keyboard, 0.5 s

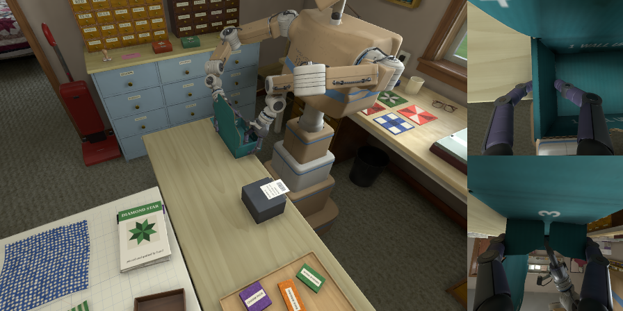R -12 747 966, 36 53 -77, 90 2 44, 126, tips 0 -70 147, 0 72 147. L 63 755 813, -43 89 -18, -42 -2 91, 27, tips 0 23 145, 0 -20 146. Base. Camera 781, 0 70 71, 100 0 0

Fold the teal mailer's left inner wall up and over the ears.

R> x14 index 0 -2 0 L> d2 s2 x27 thumb 0 -13 -5 index 0 21 -13
